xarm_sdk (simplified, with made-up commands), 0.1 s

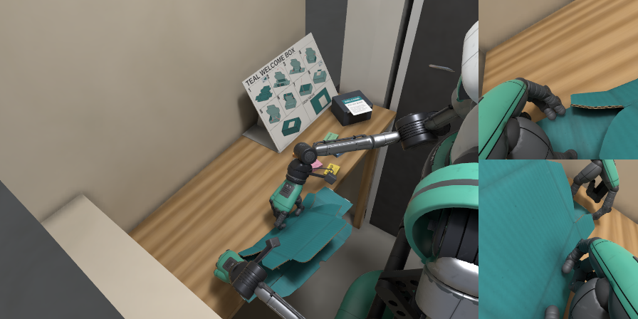R 407 63 24, -9 4 -100, 22 97 2, 28, tips 17 17 107, 16 76 108, 6 44 74, -10 40 66, -21 39 60. L 453 269 19, 0 -23 -97, -99 16 -3, 47, tips 15 -15 124, 24 -76 126, 7 -78 125, -10 -40 66, -21 -39 60. Base. Camera 108 590 910, 47 -54 -70, -82 -55 -13
right.set_servo_cartesian([406.8, 62.5, 24.1, 178.9, -5.3, 167.2])
right.set_gripper_position(252)
right.move_thumb(17.1, 16.6, 106.7)
right.move_index(16.0, 76.5, 107.7)
right.move_middle(6.2, 43.6, 74.3)
right.move_ring(-10.1, 40.2, 66.1)
right.move_little(-21.5, 39.3, 59.8)
left.set_servo_cartesian([453.1, 268.7, 18.8, -178.0, -13.0, -99.4])
left.set_gripper_position(413)
left.move_thumb(15.0, -15.4, 124.3)
left.move_index(23.5, -76.4, 125.6)
left.move_middle(6.5, -77.7, 125.2)
left.move_ring(-10.0, -40.1, 65.7)
left.move_little(-21.4, -39.2, 60.0)
base.move(0.0, 0.0, 0.0)

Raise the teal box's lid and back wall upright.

right.set_servo_cartesian([404.2, 62.5, 14.4, 180.1, -5.6, 167.4])
right.set_gripper_position(289)
right.move_thumb(16.6, 15.6, 106.7)
right.move_index(14.6, 82.9, 111.6)
right.move_middle(6.1, 43.5, 74.9)
right.move_ring(-10.5, 40.3, 65.8)
right.move_little(-21.1, 38.7, 59.1)
left.set_servo_cartesian([450.8, 268.3, 6.9, -179.0, -13.4, -99.4])
left.set_gripper_position(525)
left.move_thumb(14.6, -7.7, 124.6)
left.move_middle(6.2, -88.6, 127.3)
left.move_ring(-10.0, -40.2, 65.6)
left.move_little(-21.2, -39.2, 60.1)
base.move(0.0, 0.1, 0.0)
